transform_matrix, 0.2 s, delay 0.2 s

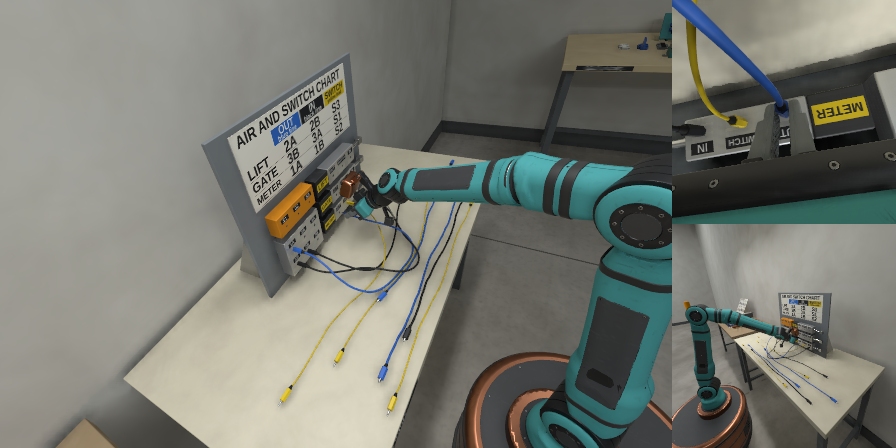R 737 -362 74, 74 -13 -66, 17 99 0, 12. Camera 409 413 756, 34 -68 -65, -93 -34 -13
matrix: -0.648 0.168 0.743 0.737 0.111 0.986 -0.127 -0.362 -0.753 0.000 -0.658 0.074; gripper: 0.012

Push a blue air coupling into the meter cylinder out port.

matrix: -0.649 0.169 0.742 0.747 0.111 0.986 -0.127 -0.364 -0.753 0.000 -0.658 0.073; gripper: 0.000
